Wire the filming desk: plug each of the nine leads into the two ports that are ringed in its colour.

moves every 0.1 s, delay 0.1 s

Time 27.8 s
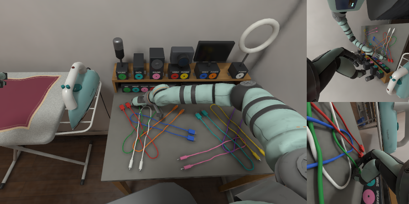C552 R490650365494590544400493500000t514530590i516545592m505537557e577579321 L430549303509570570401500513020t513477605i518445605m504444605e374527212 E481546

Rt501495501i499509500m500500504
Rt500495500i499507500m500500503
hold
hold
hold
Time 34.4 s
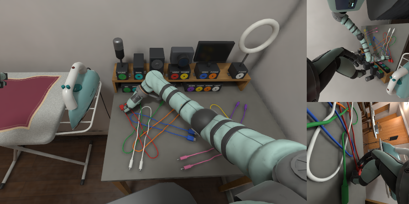C552 R479649359464590523434493425011t514523591i515556591m505537562e549598310 L430549303509570570401500513020t513477605i518445605m504444605e374527212 E481546

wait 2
Rt500503500i500497500
Rt500504500i500495500
R501498499
Rt500503500i501495500
Ri501495500
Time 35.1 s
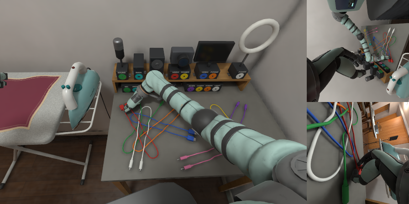C552 R479649359464590523434493425004t515527590i515550592m506537562e549599310 L430549303509570570401500513020t513477605i518445605m504444605e374527212 E481546

Rt500502500i501495500
Rt500502500i500495500
Rt500503500i500495500
Rt500504500
Rt500501499i500498499
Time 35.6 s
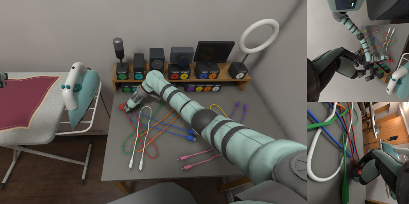C552 R479649359464590523434493425000t515529591i516545592m506537562e549599310 L430549303509570570401500513020t513477605i518445605m504444605e374527212 E481546

Rt500504498i501495497m500500498
Rt501506497i502493496m500500497
R501497499
R501495499m500500497
R501490499i499495497
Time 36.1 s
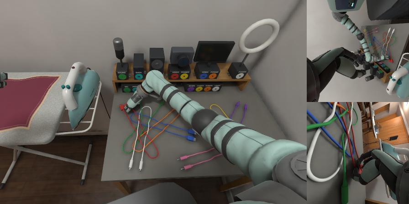C552 R479649359464590523434493425000t515530590i519543592m506537559e550599310 L430549303509570570401500513020t513477605i518445605m504444605e374527212 E481546

R501482499m500500497
R501476499
R501478499
R501484499t501506497m500500498
R501491499
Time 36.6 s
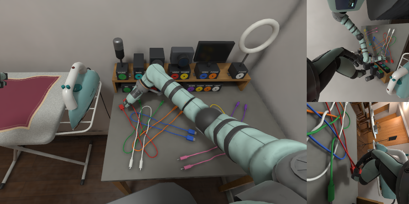C552 R479639359464590523434493425000t515530590i517543592m506537556e553598311 L430549303509570570401500513020t513477605i518445605m504444605e374527212 E481546

hold
Rm500501498
hold
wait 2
R500499500
hold
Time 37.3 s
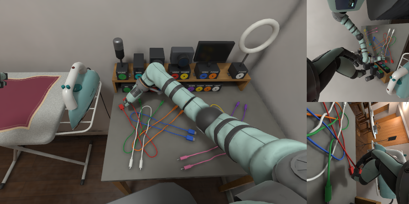C552 R479639359464590523434493425000t515530590i517543592m506538553e553598311 L430549303509570570401500513020t513477605i518445605m504444605e374527212 E481546

hold
hold
R502498500500501500500
R504495501501504500500
R508491501502508500500
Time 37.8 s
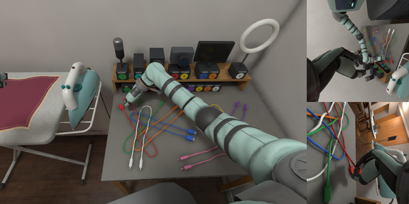C552 R480638360465590525432493427000t515530590i517543592m506538553e554598311 L430549303509570570401500513020t513477605i518445605m504444605e374527212 E481546

R515487503503514499500
R520484504504520498500
R524487505505524498500
R525492506506525498500
R524495507506525497500
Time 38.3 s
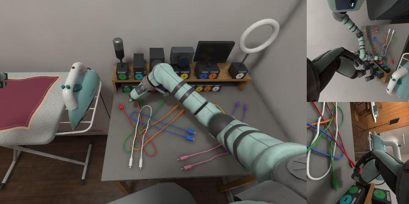C552 R489633362479589541412500453000t515530590i517543592m506538553e568604305 L430549303509570570401500513020t513477605i518445605m504444605e374527212 E481546

R524498507505526497500
R524501507505526496500e509511484
R523503507504526496500e503512485
R523508507504525495500e499512486
R522513508504524495500
